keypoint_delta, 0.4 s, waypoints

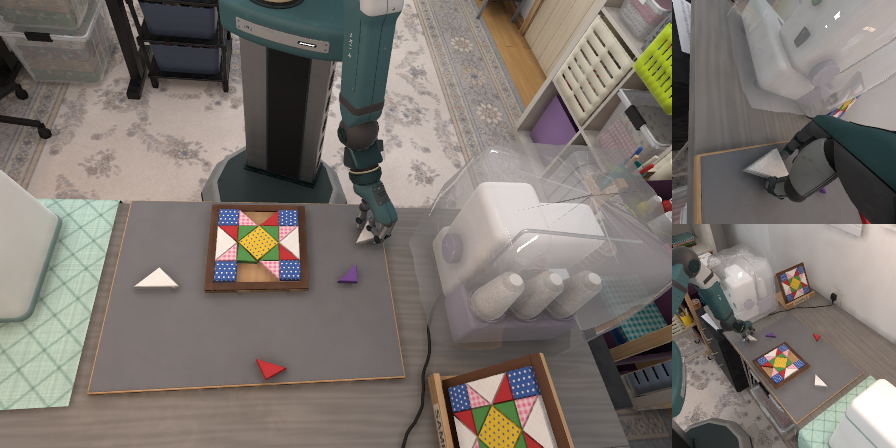R 180 755 476, -13 98 -12, 67 0 -75, 17, tips 15 23 124, 15 68 125, 7 43 73. Base. Camera 782, 12 83 54, 99 -14 0

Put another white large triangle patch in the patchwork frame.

R480498484555504523524504538t500505499i500497500m500500496 B500500500
